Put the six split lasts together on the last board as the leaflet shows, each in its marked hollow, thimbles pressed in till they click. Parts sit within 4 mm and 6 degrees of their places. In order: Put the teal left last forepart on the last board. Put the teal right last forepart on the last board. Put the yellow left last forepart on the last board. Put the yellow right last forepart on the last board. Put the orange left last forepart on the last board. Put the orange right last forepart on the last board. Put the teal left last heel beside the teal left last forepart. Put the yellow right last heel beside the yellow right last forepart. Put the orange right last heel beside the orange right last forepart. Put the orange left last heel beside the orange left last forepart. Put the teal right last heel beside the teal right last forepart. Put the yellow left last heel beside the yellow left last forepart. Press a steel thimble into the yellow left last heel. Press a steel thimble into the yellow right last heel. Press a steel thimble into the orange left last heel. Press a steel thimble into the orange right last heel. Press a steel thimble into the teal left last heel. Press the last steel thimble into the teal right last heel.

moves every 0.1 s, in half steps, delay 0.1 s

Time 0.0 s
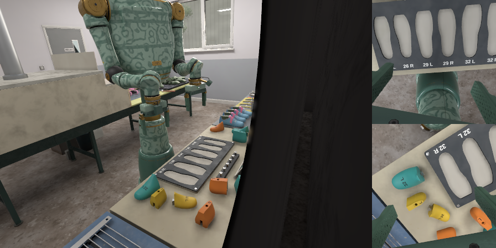C522 R459587452500600501576499565110e406528500 L508579504500600500424500435110e485528573

hold
Le518500506
Le550498513
Le573494518
L502498501e583490515
Le583484510
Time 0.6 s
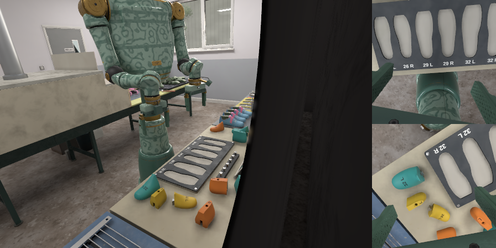C522 R459587452500600501576499565110e406528500 L508579504501600500424501435110e498527576

Le583478505
Le582472499
R494494498500496500500 L505496503e576472500
R481480489500488500500 L516484516e555478512
R462462478500476500500 L531468529
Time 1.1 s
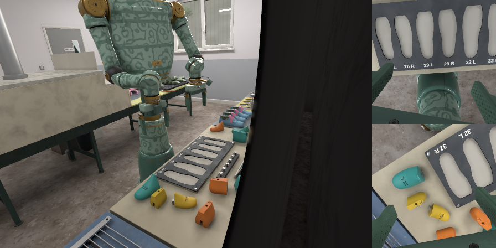C522 R458585451500600501573499568110e405528500 L509578505501600500424501435110e517521577

R441442465500462500500 L548450546
R425428457500454500500 L560438560
R417420451500448500500 L568430566
R414418448499446502500 L572430568
R414416448500444503500 L573428570
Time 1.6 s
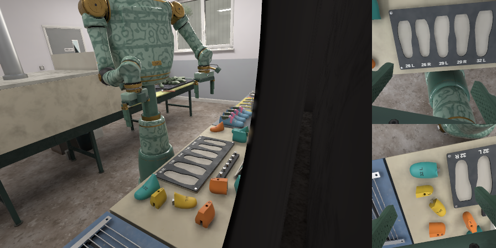C522 R439567440501600500540500592110e397528496 L524562520500600499424500435110e530514592

R420424453500448503500e501496474 L568432563
R439440459499460502500e484494464 L553448550502498501500
R456458469499472502500e419484435 L536464536
R462466478502478501500e389474421 L529470528
R461468482502478501500e398466430 L527470524
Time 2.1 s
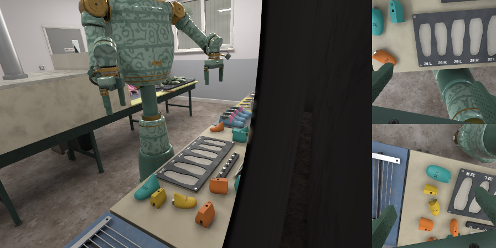C522 R424552431500600500507500600110e384525484 L537549532500600499424500435110e539503604

R462462478500476500500e410458436 L532468530
R444444468500464500500e393434423 L550452548
R427428458500454500500e382410418 L565438561
R422424454503450500500e392402430 L565434561
R431432458503456500500e416410450 L555442554
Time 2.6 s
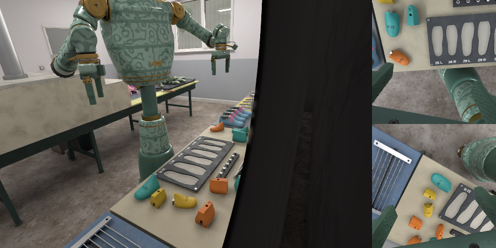C522 R409538422500600500473500596110e357507465 L550536544500600500424500435110e545489616

R450450470501468498500e440430470 L538460540
R470468481500480500500e463454483 L524476525
R487484491e483476493 L513488512
R497494498500498500500
hold
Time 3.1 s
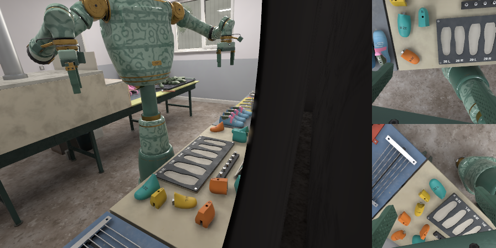C522 R401530417500600500457500590110e348496461 L556530550500600500424500435110e546481622

hold
R499502502 L500500500
R499504502e492494497 L500504500
R500510500e484486491 L500510500e506496502
R500516500e479484488 L500518500e509494504
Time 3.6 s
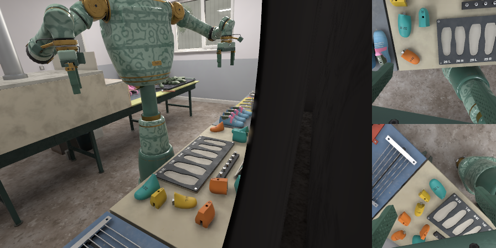C522 R401531417500600500457500590110e346495460 L556531550500600500424500435110e547481621

R498524499e479490488 L500524500e509502504
R500530500e482498487 L499530502e506514502
R500536500e485504490 L499536502e505522503
R500542500e487510491 L500544500e504528501
R500550500e489516492 L500550500e504534501
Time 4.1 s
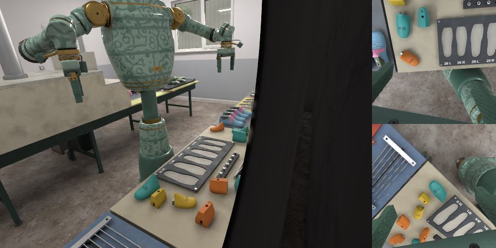C522 R401540417500600500457500590110e342495457 L556540550500600500424500435110e548485622

R500554500e490522493 L500552500e502536501
R499550502e492522494 L500548500e502536501
R499542502e493522495 L500542500e502536501
R500538500e495522494 L499540502e502534501
R500540500e495524494 L499542502e502536501
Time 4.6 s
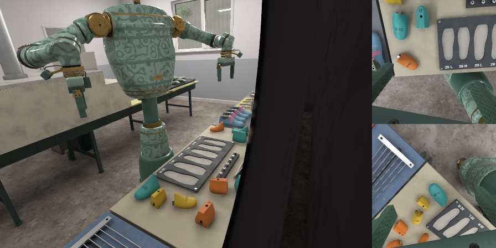C522 R401553417500600500457500590110e340501456 L556553550500600500424500435110e549495622

R500542500e496526495 L500542500e503538500
R500544500e496526495 L500544500e503538500
R500540500e497526493 L500540500e502538501
R500542500e496528495 L500542500e502540501
R500544500e498528496 L500546500e503540500
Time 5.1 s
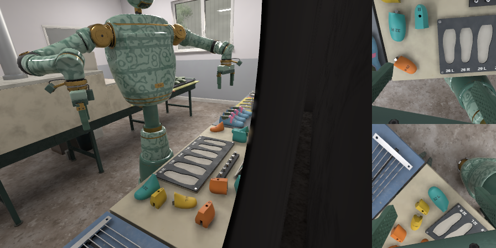C522 R401564417500600500457500590110e339508454 L556564550500600500424500435110e550505622

R500544500e498528496 L500546500e503538500
R500540500e498526496 L500540500e502536501
R500536500e498526496 L500534500e502534501
R499538502e498526496 L499536502e502534501
R499540502e499526494 L499540502e503536500
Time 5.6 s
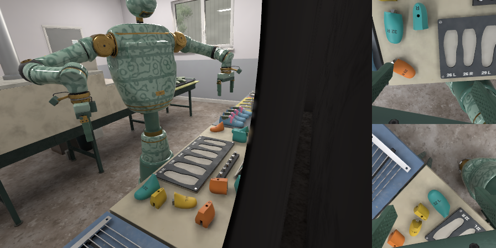C522 R401575417500600500457500590110e339515453 L556575550500600500424500435110e550514622

R502544501e499530494 L500546500e503540500
R500546500e499530494 L500548500e503542500
R500544500e499528494 L500544500e503542500
R500544500e499528494 L500544500e503542500
R500546500e502530494 L500544500e503540500
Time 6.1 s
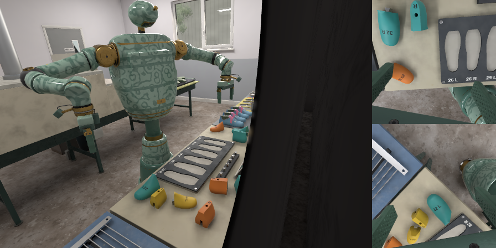C522 R401587417500600500457500590110e339523452 L556587550500600500424500435110e551525622

R500544500e501528496 L500544500e503538500
R499540502e501524496 L500540500e503536500
R499540502e502524494 L499542502e503536500
R499544502e502524494 L499544502e503538500
R500544500e503522492 L500544500e503538500
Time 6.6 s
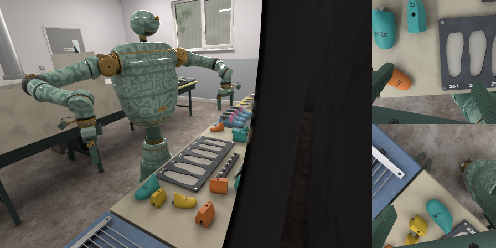C522 R401599417500600500457500590110e339529451 L556598550500600500424500435110e552535622

R500538500e503518492 L500538500e503534500
R500536500e503518492 L500538500e503532500
R500538500e503522492 L499538502e503532500
R500540500500498500500e508498486 L499540502e504534498
R502542501e517474480 L500540500e504534498
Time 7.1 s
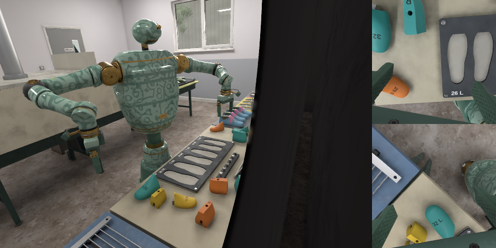C522 R401609417500600500457500590110e339533448 L556609550500600500424500435110e552544622

R500538500e521470478 L503538500e504532498
R500536500e518486486 L500536500e504532498
R500538500e513504489 L500538500e506532499
R500540500e513512492 L499540502e506534499
R500534500e513506492 L500536500e504532501
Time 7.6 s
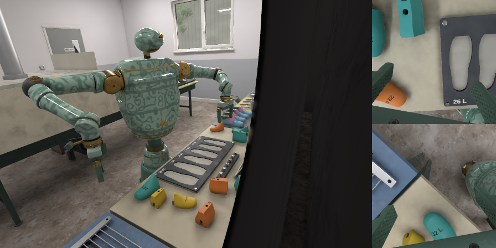C522 R401620417500600500457500590110e344531445 L556619550500600500424500435110e554552621

R500526500e512504494 L500528500e504526501
R500520500e508506496 L500520500e503516500
R499514502e505506496 L499514502e503510500
Re503502500
hold
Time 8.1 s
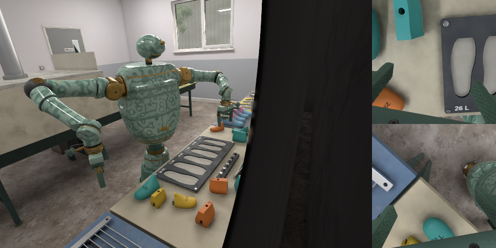C522 R401624417500600500457500590110e346531444 L556624550500600500424500435110e554557621

R500500500
hold
hold
hold
hold
R499502502e497512500
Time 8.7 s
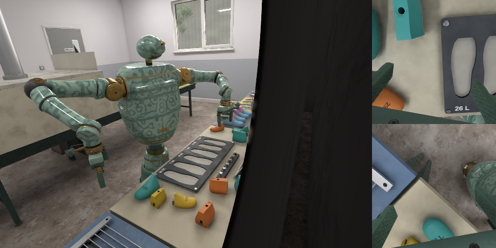C522 R401624417500600500457500590110e346531444 L556624550500600500424500435110e554557621

R499506504503502500500e490526503
R500510507504500498500e481540509
R506514512506498499500e483556507
R517516514507494497500e490568503
R532518518507490497500e498582499
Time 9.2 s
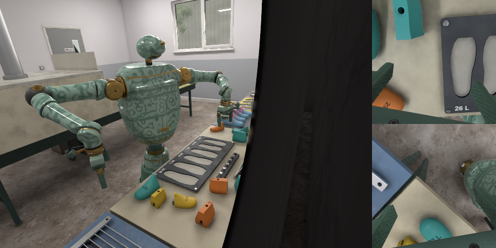C522 R403627419501600504455497589110e342542445 L556624550500600500424500435110e554556621

R549516518507484497500e512592494
R564514517507478497500e529592484
R578504511502472497500e546580477
R582498509498468499500e557570472
R584488506493466500500e564558469
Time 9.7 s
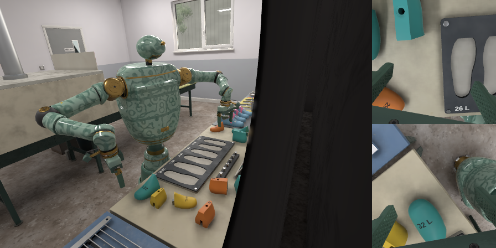C522 R420629423502600508437495578110e351564441 L556624550500600500424500435110e554557621

R582482502492468501500e566544469
R570480501490472500500e560528474
R554480500490476500500e548518480
R537484500493482500500e535510486
R520490500
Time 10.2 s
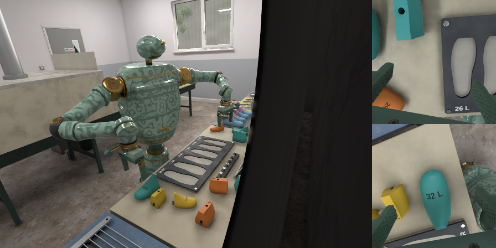C522 R437625423500600501420500560110e365572434 L556624550500600500424500435110e554557621

R506496499497498500500
R500500500
R500500500500500500500
hold
R504504505500502500477
